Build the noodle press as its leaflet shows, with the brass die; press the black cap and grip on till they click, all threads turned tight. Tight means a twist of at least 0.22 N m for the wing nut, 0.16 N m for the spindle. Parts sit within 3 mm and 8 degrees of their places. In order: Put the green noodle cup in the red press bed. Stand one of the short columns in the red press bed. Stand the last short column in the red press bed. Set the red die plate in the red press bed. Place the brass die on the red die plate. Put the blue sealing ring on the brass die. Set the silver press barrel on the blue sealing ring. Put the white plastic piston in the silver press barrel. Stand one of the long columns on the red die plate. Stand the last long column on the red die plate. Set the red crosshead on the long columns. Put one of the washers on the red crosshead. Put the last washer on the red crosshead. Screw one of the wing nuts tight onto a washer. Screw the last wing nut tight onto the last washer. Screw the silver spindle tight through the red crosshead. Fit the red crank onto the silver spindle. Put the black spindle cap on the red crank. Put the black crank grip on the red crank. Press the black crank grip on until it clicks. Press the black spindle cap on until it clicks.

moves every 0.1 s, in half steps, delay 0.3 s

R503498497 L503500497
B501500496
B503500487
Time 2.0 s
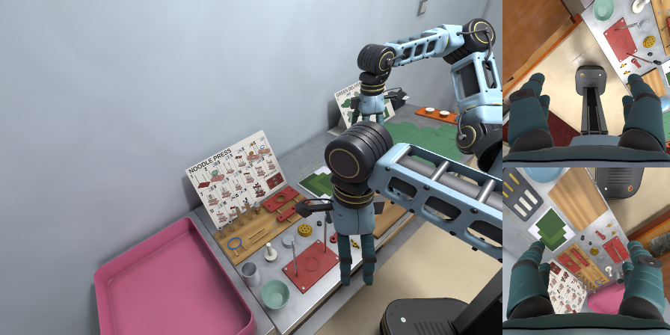C537 R573609416500600500496500400112t519434631i519566631m481566631r481434631e645561440 L529609320500600500504500600112t519566631i519434631m481434631r481566631e583568267

B505500474
R500500500 B508499460
B511499448
L501498502 B513499438
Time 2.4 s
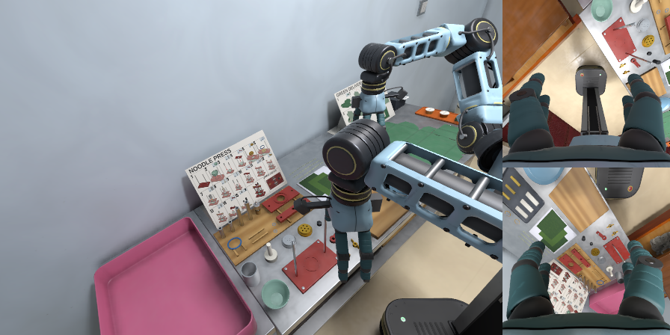C537 R575609418500600500492500400112t519434631i519566631m481566631r481434631e648561440 L528609324500600500508500600112t519566631i519434631m481434631r481566631e579568270

B514499430
B515498424
B516498421
B517498420
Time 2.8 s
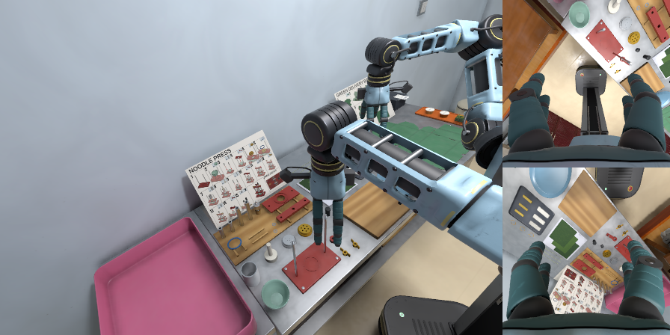C537 R586609432500600500475500403112t519434631i519566631m481566631r481434631e662561441 L523609347500600500524500597112t519566631i519434631m481434631r481566631e565568285

B516498422
B515498426
B514498432
B512499441
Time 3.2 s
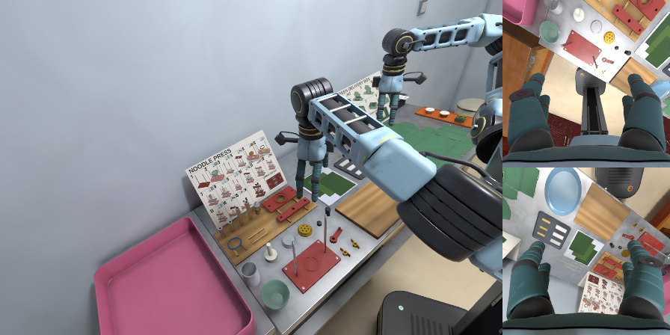C537 R604609447500600500454500411112t519434631i519566631m481566631r481434631e680561438 L524609379500600500546500589112t519566631i519434631m481434631r481566631e550568308

B510499451
B507499463
B505500476
hold
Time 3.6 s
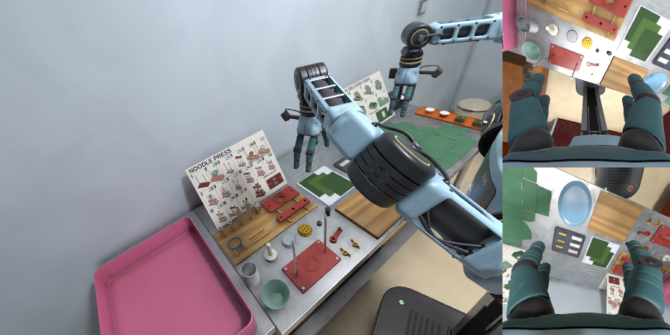C537 R620609456500600500439500421112t519434631i519566631m481566631r481434631e693562433 L529609402500600499561500580112t519566631i519434631m481434631r481566631e543568328

hold
hold
hold
hold
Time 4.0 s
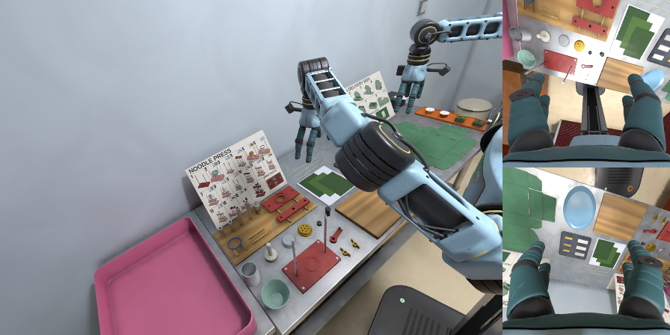C537 R624609457500600500436500423112t519434631i519566631m481566631r481434631e696561432 L531609408500600500564500577112t519566631i519434631m481434631r481566631e541568333

L501500498
hold
hold
hold
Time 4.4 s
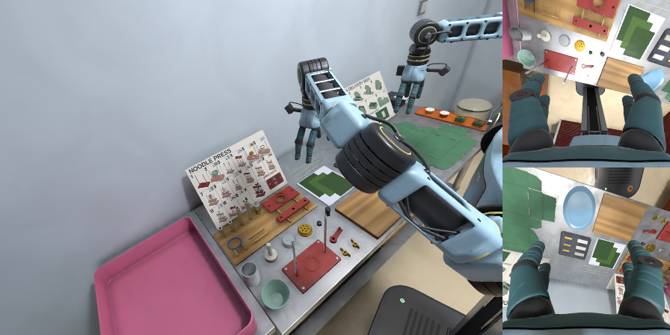C537 R624609457500600500436500423112t519434631i519566631m481566631r481434631e696561432 L531609407500600500564500577112t519566631i519434631m481434631r481566631e541568333

L491512483500496500500t500495500i500505500m500505500r500495500
L481526467500492500500
L463550440500484500500t500495500i500505500m500505500r500495500
L448568418500478500500t500496500i500504500m500504500r500495500
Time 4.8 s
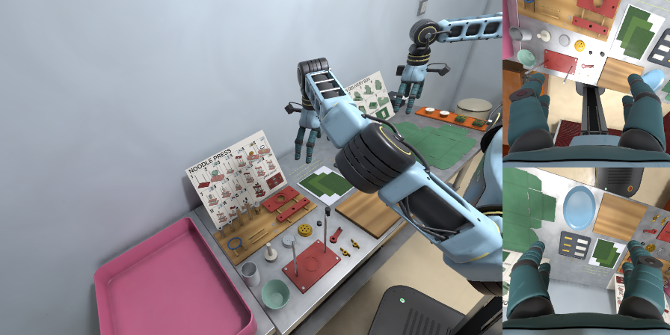C537 R624609457500600500436500423112t519434631i519566631m481566631r481434631e696561432 L531609407500600500564500577112t519565631i519435631m481435631r481565631e541568332

L436582401500472500500t500490502i500515503m500515503r500485503
L431588394500470500500t500498500i500502500m500502500r500498500e459526401
L429590393500470500500t500489501i500517502m500517502r500483502e465530403
L432592392500470500500t500503499i500495498m500495498r500505498e471534405
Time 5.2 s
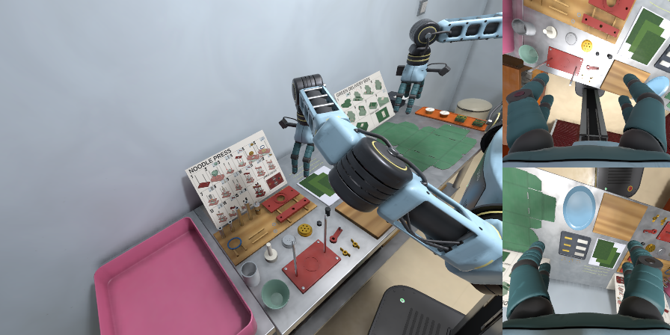C537 R624609457500600500436500423112t519434631i519566631m481566631r481434631e696561432 L523619396500600500554500584098t519557632i519443632m481443632r481557632e534570320

L432592392500470500500t500504499e471546408
L432592392500470500500e473560409
L431592391500470500500e473576412
L429592393500470500500e481578418
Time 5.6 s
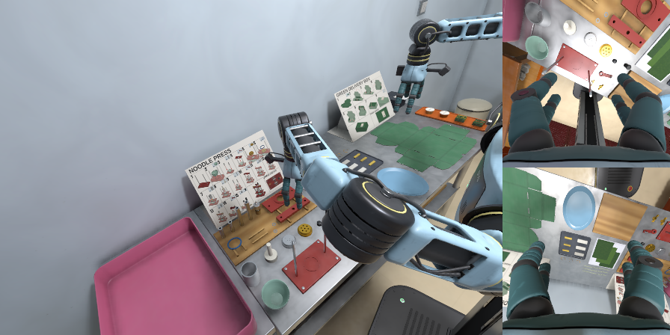C537 R624609457500600500436500423112t519434631i519566631m481566631r481434631e696562432 L511634378500600500539500592093t519555632i519446632m481446632r481553632e528576303

L432596395499470502500e487582423
L434600399499472502500e495574432
L439608406499474502500e499570443
L445616415499476502500e501566457
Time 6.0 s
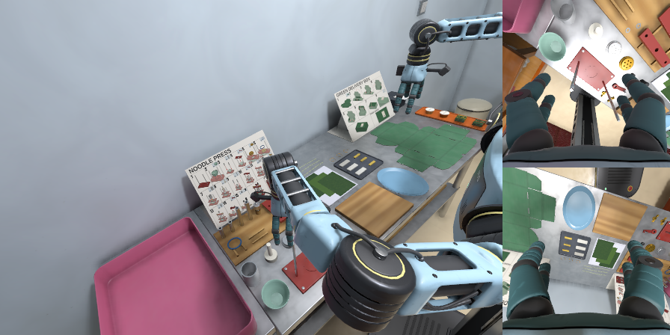C537 R624609457500600500436500423112t519434631i519566631m481566631r481434631e696561432 L499650361501600501522499597099t519558631i519442631m481442631r481558631e525588288

L453628427499478502500
L462632439499482502500
L472622455499488502500
L484602472502492501500e495536503
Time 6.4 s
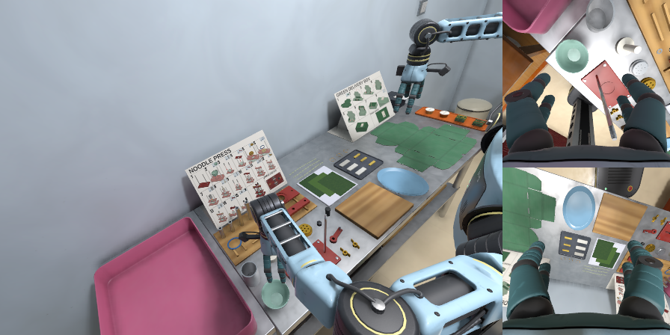C537 R624609456500600500436500423112t519434631i519566631m481566631r481434631e696562432 L489670346500600500508500600100t519558631i519442631m481442631r481558631e525600279

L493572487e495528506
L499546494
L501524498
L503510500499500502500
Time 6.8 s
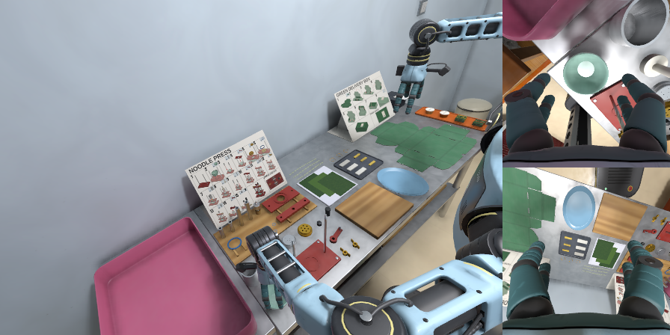C537 R623609457500600500436500423112t519434631i519566631m481566631r481434631e696561432 L486688340501600500502500600100t519558631i519442631m481442631r481558631e524606279

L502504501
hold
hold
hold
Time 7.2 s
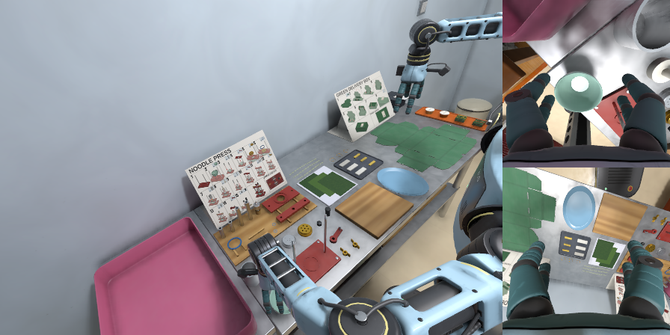C537 R624609456500600500436500423112t519434631i519566631m481566631r481434631e696561432 L486691340500600500501500600100t519558631i519442631m481442631r481558631e524608280

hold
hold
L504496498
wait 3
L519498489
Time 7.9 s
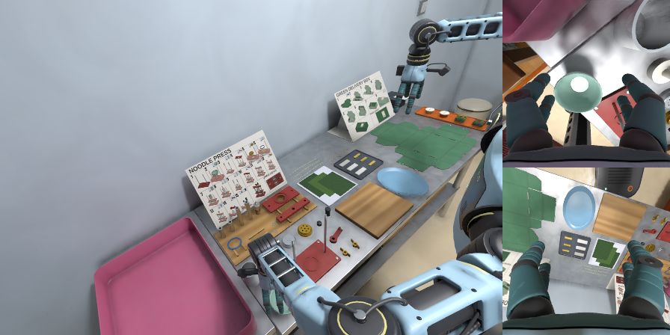C537 R624609457500600500436500423112t519434631i519566631m481566631r481434631e696561432 L486691340500600500501500600100t519558631i519442631m481442631r481558631e524608280

L535498479
L542498472
L538498474
L526500483
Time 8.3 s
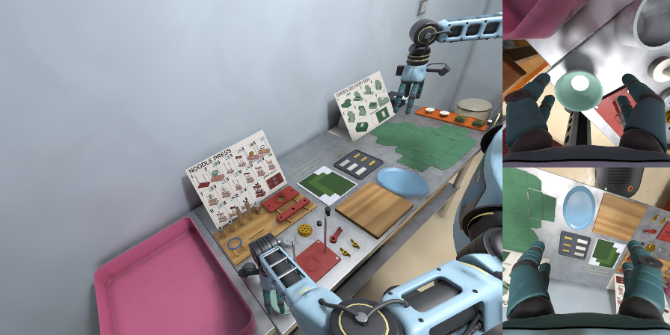C537 R623609457500600500436500423112t519434631i519566631m481566631r481434631e696561432 L488691338500600500501500600100t519558631i519442631m481442631r481558631e525608277

L515500491
hold
hold
hold
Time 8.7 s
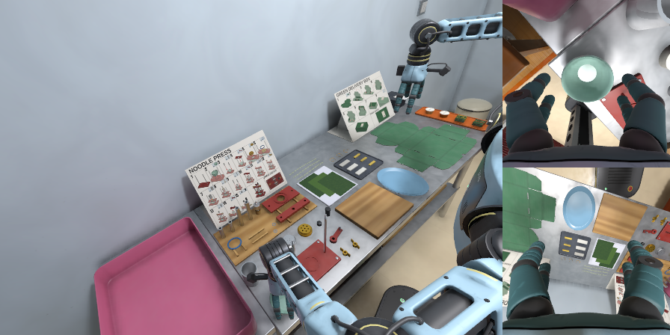C537 R624609456500600500436500423112t519434631i519566631m481566631r481434631e696561432 L493691335500600500501500600100t519558631i519442631m481442631r481558631e527608273

hold
L500508500
L499520502
L499530504
L500532503
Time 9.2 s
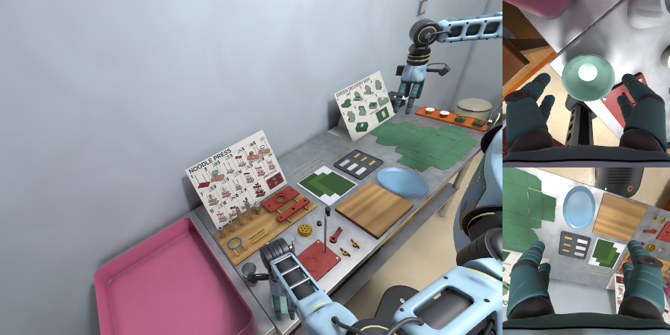C537 R624609456500600500436500423112t519434631i519566631m481566631r481434631e696561432 L493691335500600500501500600100t519558631i519442631m481442631r481558631e527608273

L502530501
L501522498
L501514498
hold
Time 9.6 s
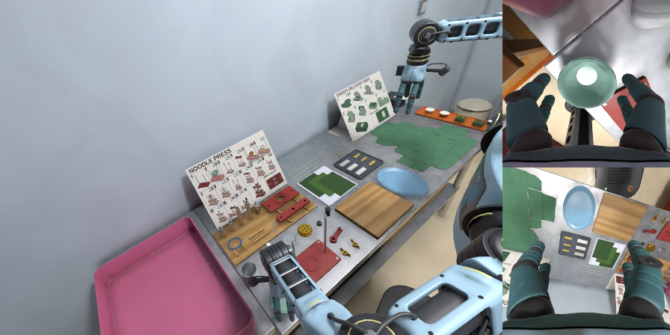C537 R623609457500600500436500423112t519434631i519566631m481566631r481434631e696561432 L492697336500600500501500600100t519558631i519442631m481442631r481558631e526609275

hold
Lt500495500i500505500m500505500r500494500
hold
Lt500495500i500505500m500505500
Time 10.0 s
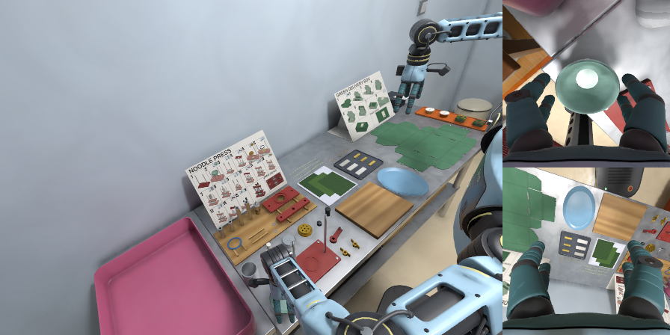C537 R624609456500600500436500423112t519434631i519566631m481566631r481434631e696561432 L492699336500600500501500600099t519558631i519442631m481442631r481558631e526610275

Lt500495500i500505500m500505500r500494500
Lt500495500i500505500m500505500r500494500
Lt500495500i500506500m500506500r500494500
Lt500495500i500506500m500506500r500494500
Lt500495500i500506500m500506500r500494500
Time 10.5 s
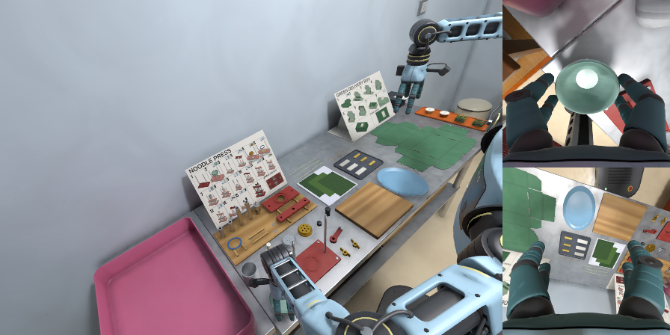C537 R624609457500600500436500423112t519434631i519566631m481566631r481434631e696561432 L492699336500600500501500600085t519550631i519449631m481449631r481550631e526610275

Lt500497501i500506501m500506501r500494501
Lt500491500i500516500m500516500r500484500
Lt500484499i500526498m500526498r500474498
Lt500482499i500528498m500528498r500472497
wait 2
E508497
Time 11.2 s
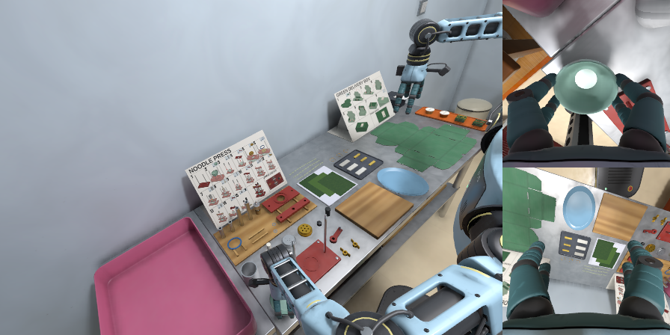C537 R624609456500600500436500423112t519434631i519566631m481566631r481434631e696561432 L492699336500600500501500600075t519545631i519454631m481454631r481545631e526610275

E532489
E565478
E597468
E615462
E615462
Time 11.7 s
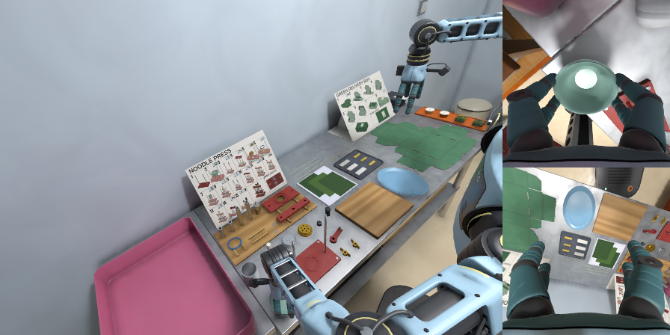C537 R624609457500600500436500423112t519434631i519566631m481566631r481434631e696561432 L492699336500600500501500600075t519545631i519454631m481454631r481545631e526610275

E595468
E561480
hold
hold
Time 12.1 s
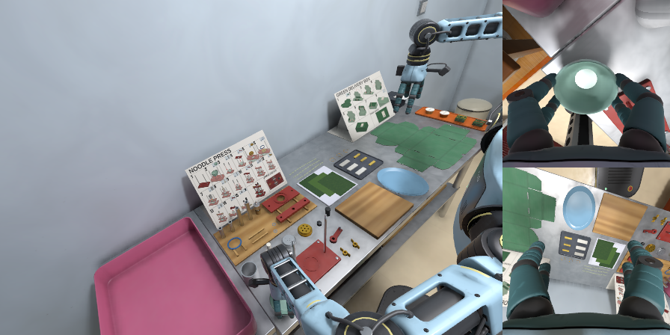C537 R624609456500600500436500423112t519434631i519566631m481566631r481434631e696561432 L492699336500600500501500600075t519545631i519454631m481454631r481545631e526610275

hold
hold
hold
hold
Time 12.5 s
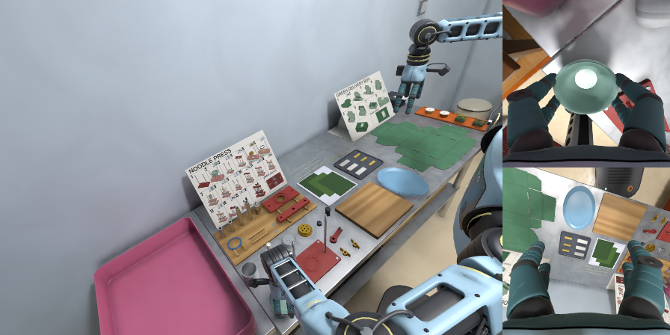C537 R624609456500600500436500423112t519434631i519566631m481566631r481434631e696561432 L492699336500600500501500600075t519545631i519454631m481454631r481545631e526610275

L502484500
L502468500
L502434500
L502404500
L502374500
L502354500
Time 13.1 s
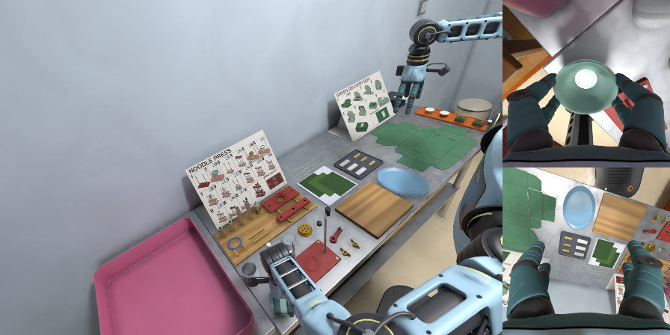C537 R623609457500600500436500423112t519434631i519566631m481566631r481434631e696561432 L492694336500600500501500600075t519545631i519454631m481454631r481545631e527609274

L504342501e511472485
L510338506e507466494
L519348518e500460508
L527366529
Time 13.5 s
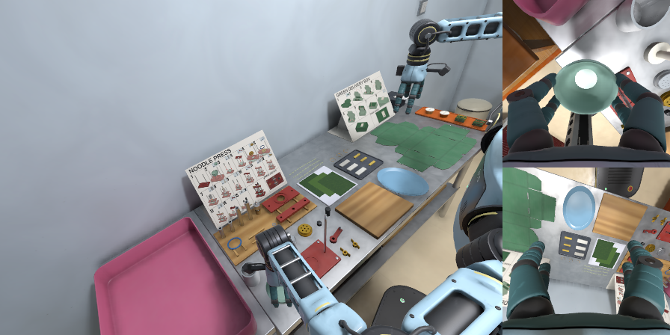C537 R624609456500600500436500423112t519434631i519566631m481566631r481434631e696561432 L492672336499600500501500600075t519545631i519454631m481454631r481545631e529606269

L530400530
L530430530
L533446533
L536446539
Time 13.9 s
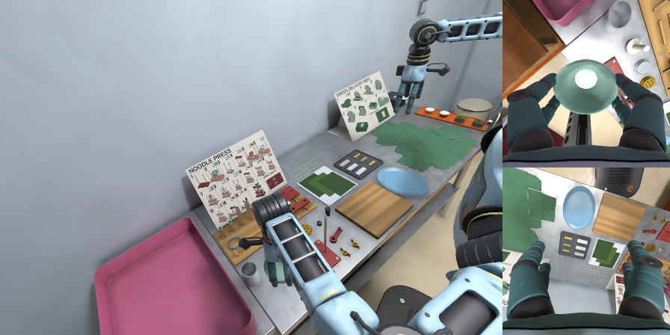C537 R624609456500600500436500423112t519434631i519566631m481566631r481434631e696561432 L496649339499600500501500600075t519545631i519454631m481454631r481545631e529600271

L536452541
L536460539
L538474540
L541482542
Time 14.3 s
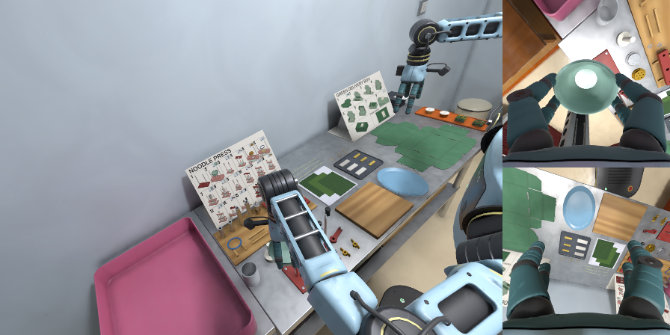C537 R623609456500600500436500423112t519434631i519566631m481566631r481434631e696561432 L501640346500600500501500600075t519545631i519454631m481454631r481545631e528596275

L538492540
L536498539
L541506544501500498500
L547514551e491486539
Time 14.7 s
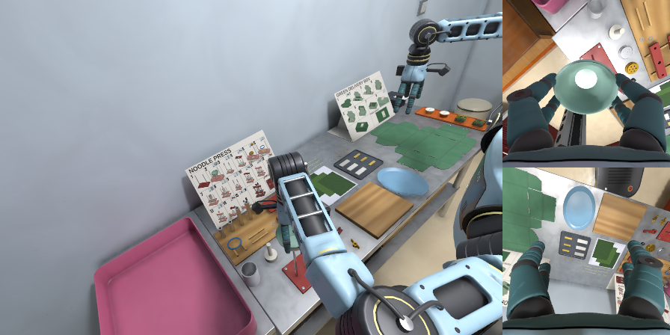C537 R624609457500600500436500423112t519434631i519566631m481566631r481434631e696561432 L507637353500600500501500600075t519545631i519454631m481454631r481545631e526593279

L544520549e493484539
L536524541
L533544533
L530568530
